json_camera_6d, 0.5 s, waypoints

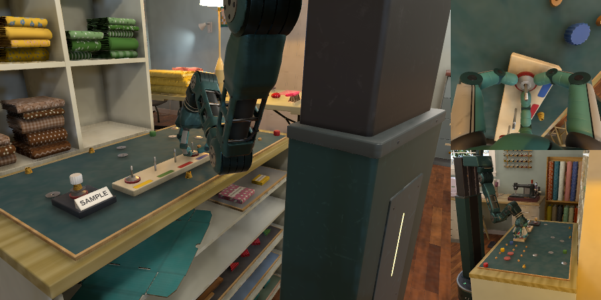R -106 13 1014, 1 95 32, 67 23 -70, 31, tips 0 -24 136, 20 12 136, -20 12 136. Base. Camera 1145, -1 -95 -32
{"arm": {"position": [-0.106, 0.013, 1.014], "rotation": [0.739, -0.220, 0.637, 0.674, 0.228, -0.703], "gripper": 0.031, "thumb": [0.000, -0.024, 0.136], "index": [0.020, 0.012, 0.136], "middle": [-0.020, 0.012, 0.136]}, "base": [0.000, 0.000, 0.000]}

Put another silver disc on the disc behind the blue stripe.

{"arm": {"position": [-0.112, -0.010, 1.008], "rotation": [0.733, -0.222, 0.643, 0.680, 0.227, -0.697], "gripper": 0.037, "thumb": [0.000, -0.027, 0.136], "index": [0.023, 0.013, 0.136], "middle": [-0.023, 0.013, 0.136]}, "base": [0.000, 0.000, 0.000]}
